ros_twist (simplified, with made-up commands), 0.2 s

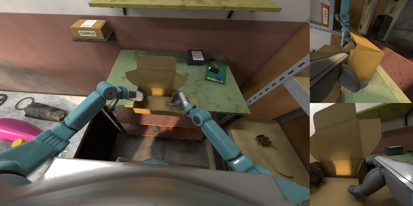R 515 -56 815, 27 79 -55, 95 -14 28, 54, tips 26 16 124, 21 84 125, 4 84 125. L 503 128 821, 52 2 -85, -4 100 0, 21, tips 15 -31 123, 21 -68 124, 4 -66 123. Base. Head 4 57. Camera 140 5 1339, 54 4 -84, 7 -100 0

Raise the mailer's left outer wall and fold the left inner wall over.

right_twist: {linear: {x: 0.000, y: 0.000, z: 0.000}, angular: {x: 0.00, y: 0.00, z: 0.00}}
right_gripper: {position: 0.061}
right_thumb: {thumb_x: 0.000, thumb_y: 0.000, thumb_z: 0.000}
right_index: {index_x: 0.000, index_y: 0.000, index_z: 0.000}
right_middle: {middle_x: 0.000, middle_y: 0.000, middle_z: 0.000}
left_twist: {linear: {x: 0.003, y: -0.001, z: 0.016}, angular: {x: 0.01, y: 0.68, z: -0.02}}
left_gripper: {position: 0.006}
left_thumb: {thumb_x: 0.000, thumb_y: 0.000, thumb_z: 0.000}
left_index: {index_x: 0.000, index_y: 0.000, index_z: 0.000}
left_middle: {middle_x: 0.000, middle_y: 0.000, middle_z: 0.000}
cmd_vel: {linear: {x: 0.000, y: 0.000}, angular: {z: 0.00}}
head: {pan: 0.00, tilt: 0.00}
